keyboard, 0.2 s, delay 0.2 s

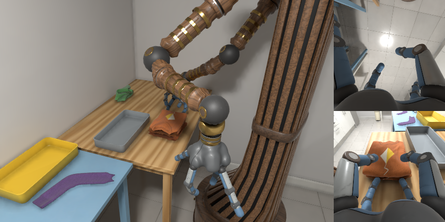R 55 692 1342, -31 41 -86, -56 65 51, 98, tips 0 -55 179, 55 0 179, -2 63 179, -58 0 179. L 134 586 585, 0 100 0, 82 0 58, 54, tips 0 37 179, 146 0 157, 0 -37 178, -142 0 161. Base. Camera 1580, 1 47 88, 100 -2 0

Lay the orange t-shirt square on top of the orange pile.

R> d3 r1 w8 i1 x8
